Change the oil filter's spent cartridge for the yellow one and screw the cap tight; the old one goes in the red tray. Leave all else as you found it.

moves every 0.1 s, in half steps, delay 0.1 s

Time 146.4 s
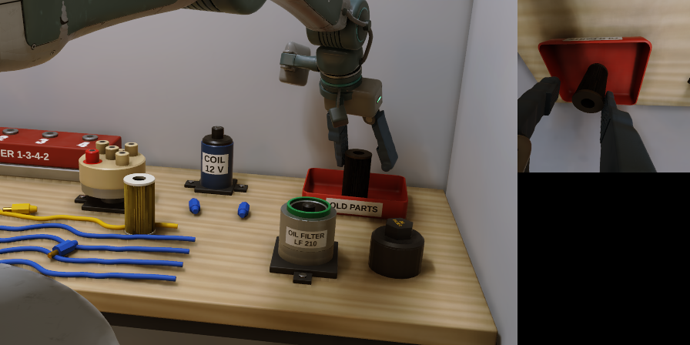C519 R540590526517593533411500545066e487506422

R497496497
R497494497
R490480492
R484462487
R477436476
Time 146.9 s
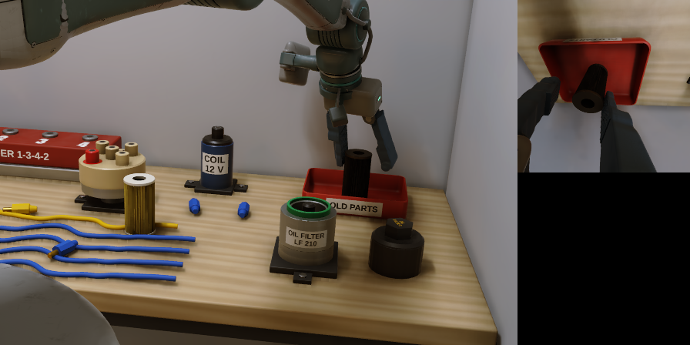C519 R540589525517593533411500545066e487503422

R473424466500498500500
R450428457498494499500
R425450451497490501500
R407474453497488501500
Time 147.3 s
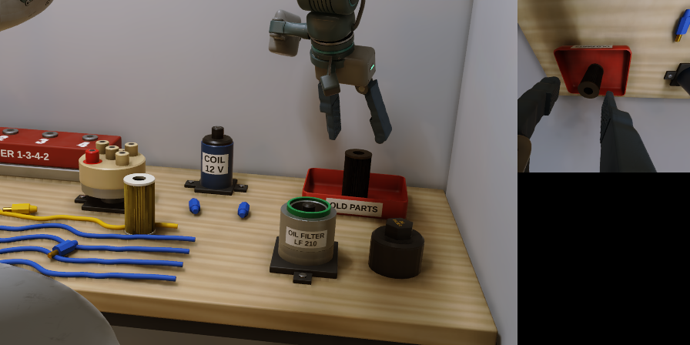C519 R534576519517593534410500544066e483481417

R404490454496488500503
R402498455496486500500
R402496455495486502500
R401496452497486503500
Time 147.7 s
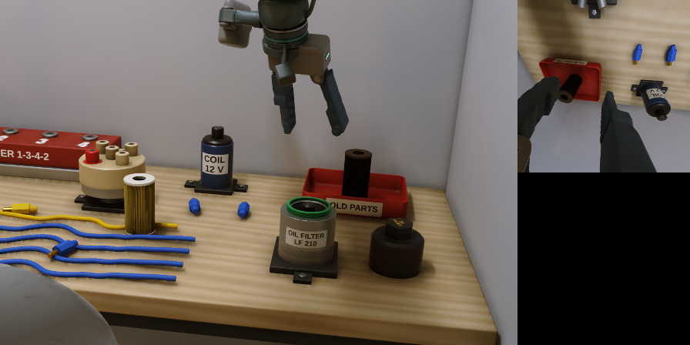C519 R514573509513593534406501535067e474464412

R401496452497484501500
R402496453497484501500
R402496455497486501500
R402496455497486503500
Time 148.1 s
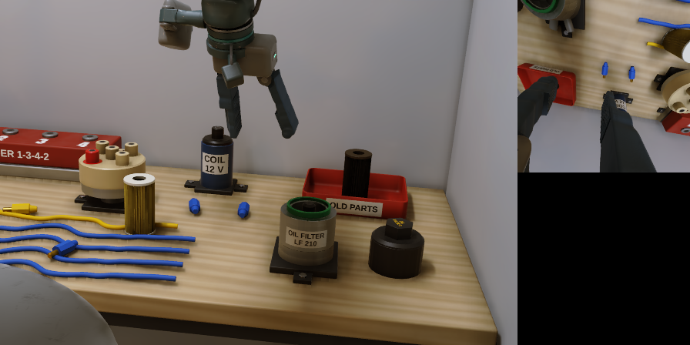C519 R493572499509594534403501524069e464453406

R402498453497486503503
R402500453497486501500
R404504454497486501500
R409516458499490502500
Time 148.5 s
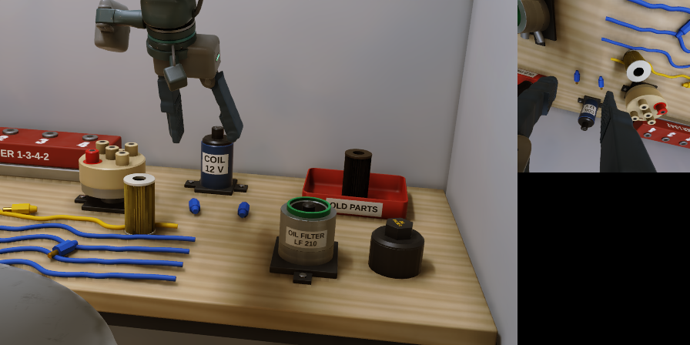C519 R472573490505594533401501514069e455445402

R420528462499494502500
R440528472
R461522480
R480512490
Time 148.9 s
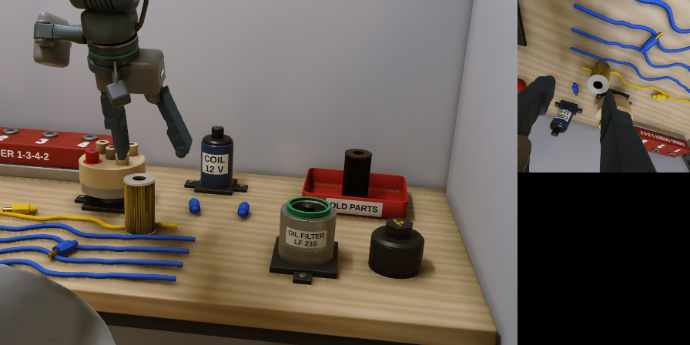C519 R455578482503594533400500509072e447443401

hold
hold
hold
hold
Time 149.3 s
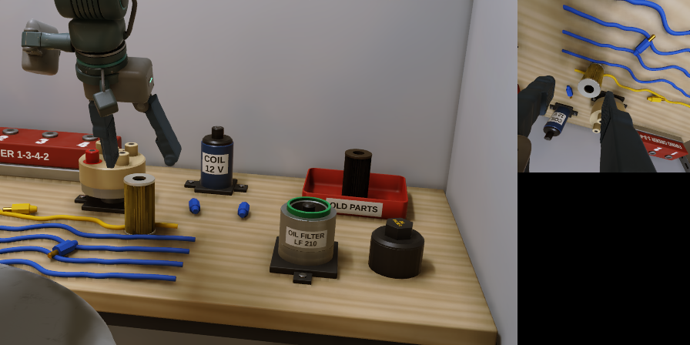C519 R452580481503595532400500509072e446444402

hold
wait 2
R503498499
R504498500
hold
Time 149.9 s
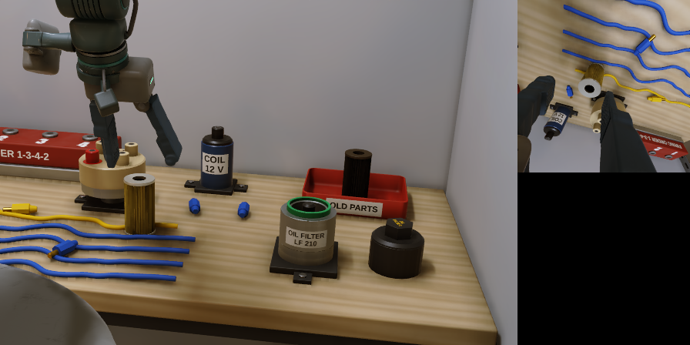C519 R453580481503595532400500509072e446444402

R501498498
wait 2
R499508502
R502522507
R502536512
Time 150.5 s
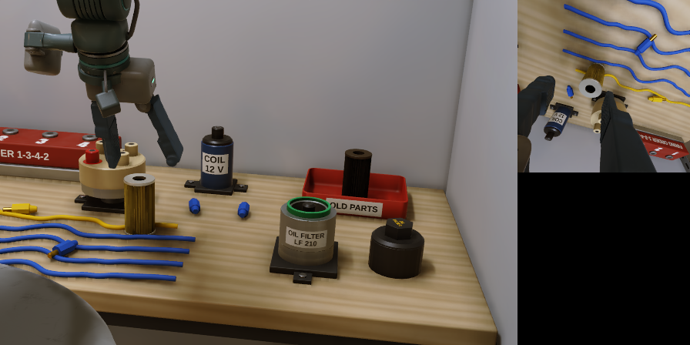C519 R453580482503595532400500509072e446444402

R503544514
R506540513
R507530509
R505514504
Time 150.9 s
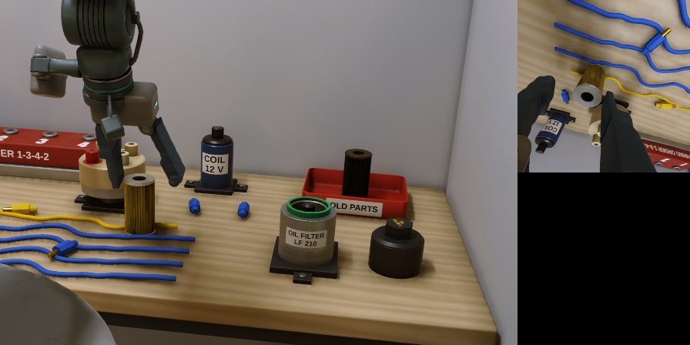C519 R454589485503595532400500509072e447451408

hold
hold
R501496498500500500460
R501498498500500500460
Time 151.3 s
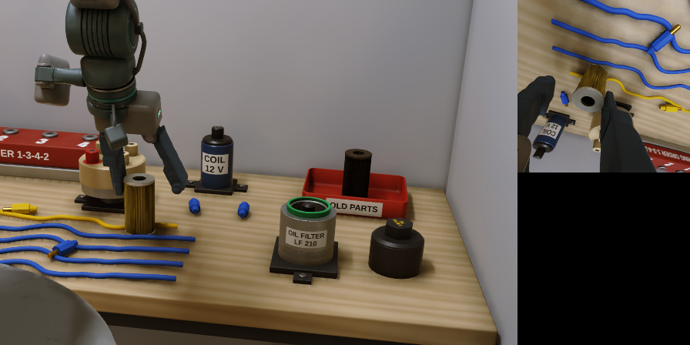C519 R454591486503595532400500509072e448453410

R501498498500500500460
R499498497500500500460
R499496497500500500490
R499496497500500500490
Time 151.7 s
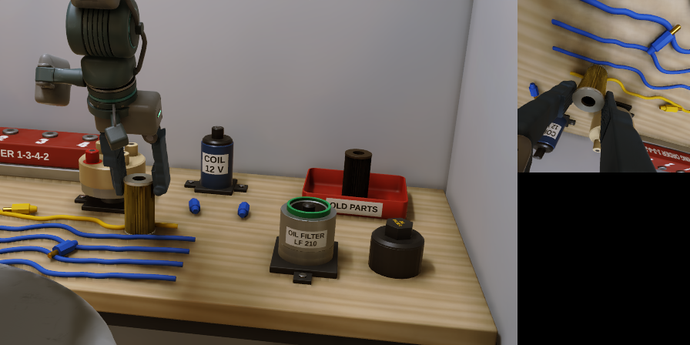C519 R454592486503595532400500509044e448453410

R501498498500500500490
R501498498
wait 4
R499480497
R501460498
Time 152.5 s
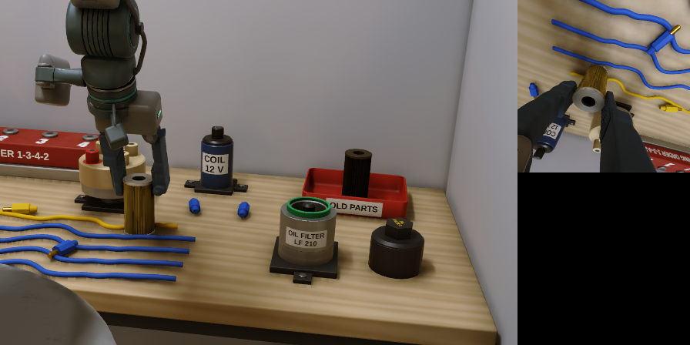C519 R454592486503595532400500509043e448453410

R501434498
R501416498
R508404497
R520404493500504500500
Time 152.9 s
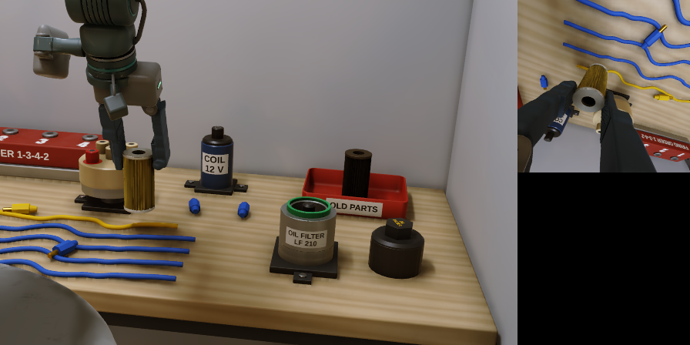C519 R454579486503595532400500509043e447446403

R544416487500508500500
R567436481500512500500
R586462478498516499500
R596480475498520499500
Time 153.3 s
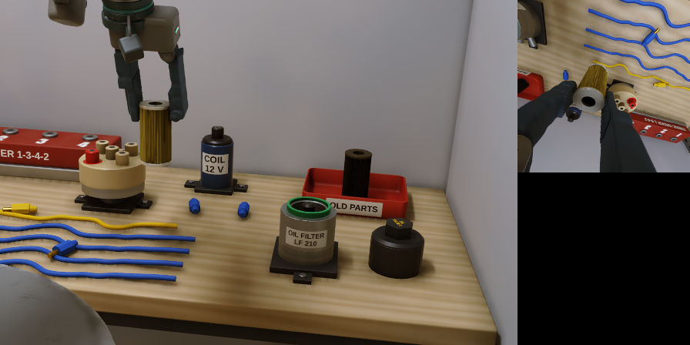C519 R463562483504595532401500514043e450437393

R599492472498520499500
R599496472501520498500
R599498472501518498500
R599498472501518498500
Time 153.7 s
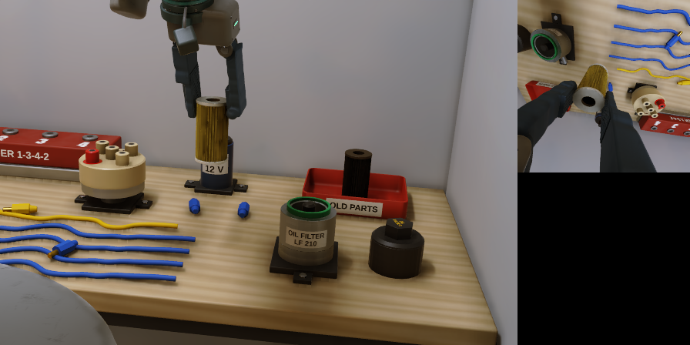C519 R484560478508595531404499528043e458436390

R599498472501520498500
R596500473501520498500
R587512474501518498500
R571524478501514498500
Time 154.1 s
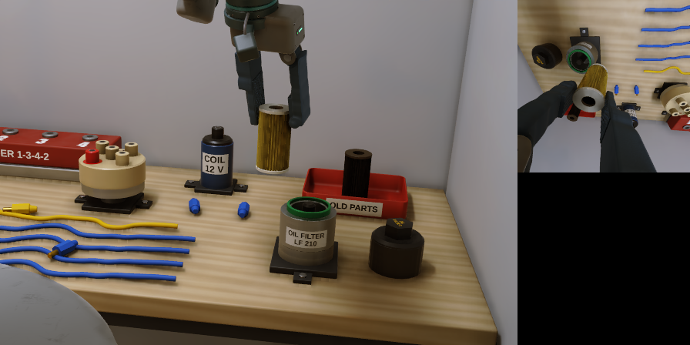C519 R506560473513595530409499541043e467437388

R542532486501508498500
R516532493
R501518496
hold
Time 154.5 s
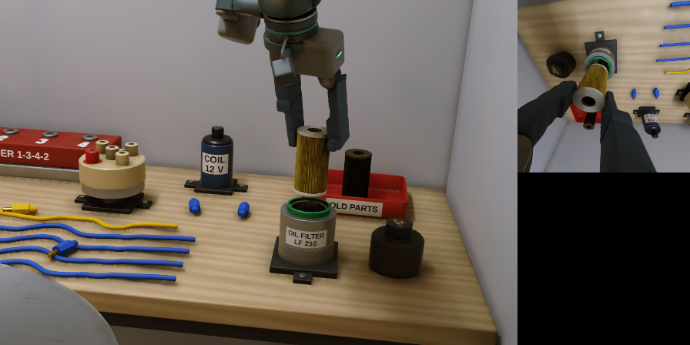C519 R516567470515595529412499547043e473441390

hold
hold
R496498499
R496498500
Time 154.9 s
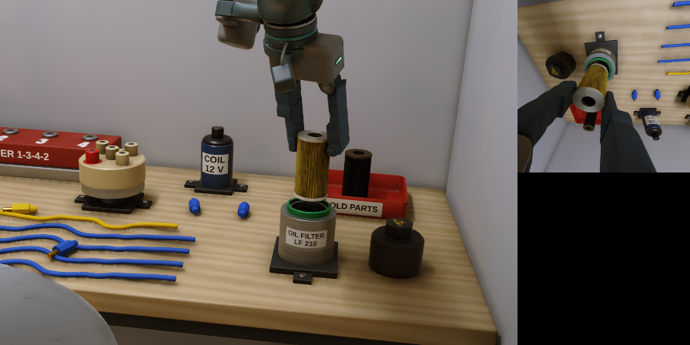C519 R517567470515594529412500547043e473441390

R494498500
hold
hold
hold
R499504497
